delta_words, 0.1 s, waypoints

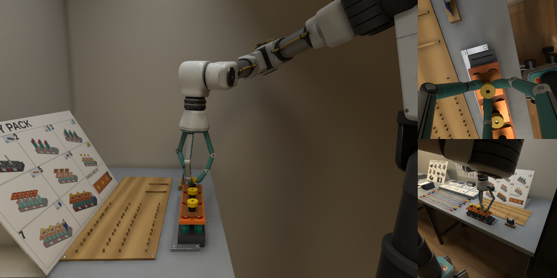R -35 254 622, 0 100 0, 76 0 -65, 19, tips 0 -15 198, 14 8 199, -15 9 198. Base. Camera 351, 1 21 98, 100 -5 0

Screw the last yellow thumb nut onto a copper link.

R down 1 near 1 cw 29 close 15t500512496i479492492m521487491 B500500500
